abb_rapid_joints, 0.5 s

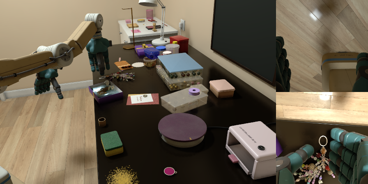R joints 88 12 33 -163 110 145, 752 -132 811, 1 1 -100, 66 75 1, 36, tips 0 -33 180, 43 29 183, 14 29 183, -14 29 183, -43 29 183. L joints 54 16 67 18 -116 100, 643 243 622, -11 0 -99, 0 -100 0, 156, tips 0 97 180, 43 -93 183, 14 -93 183, -14 -93 183, -43 -93 183. Torso joints 277. Camera -147 -1031 1282, 72 52 -45, 56 -83 -6
T_ROB_R: MoveAbsJ [88.4,12.3,33.4,-162.5,109.9,145.4], vmax, fine, tool0;
T_ROB_R: g_MoveTo 35.9;
T_ROB_R: Set_thumb [0.0,-32.7,180.5];
T_ROB_R: Set_index [42.7,29.0,183.2];
T_ROB_R: Set_middle [14.2,29.0,183.2];
T_ROB_R: Set_ring [-14.2,29.0,183.2];
T_ROB_R: Set_little [-42.7,29.0,183.2];
T_ROB_L: MoveAbsJ [53.9,16.0,66.6,18.5,-116.3,100.1], vmax, fine, tool0;
T_ROB_L: g_MoveTo 156.4;
T_ROB_L: Set_thumb [0.0,96.6,180.2];
T_ROB_L: Set_index [42.7,-93.4,183.4];
T_ROB_L: Set_middle [14.2,-93.4,183.4];
T_ROB_L: Set_ring [-14.2,-93.4,183.4];
T_ROB_L: Set_little [-42.7,-93.4,183.4];
Set_torso [276.9];

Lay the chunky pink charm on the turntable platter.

T_ROB_R: MoveAbsJ [83.1,11.4,38.8,-162.5,108.7,146.2], vmax, fine, tool0;
T_ROB_R: g_MoveTo 36.5;
T_ROB_R: Set_thumb [0.0,-33.0,180.1];
T_ROB_R: Set_index [42.7,29.6,183.4];
T_ROB_R: Set_middle [14.2,29.6,183.4];
T_ROB_R: Set_ring [-14.2,29.6,183.4];
T_ROB_R: Set_little [-42.7,29.6,183.4];
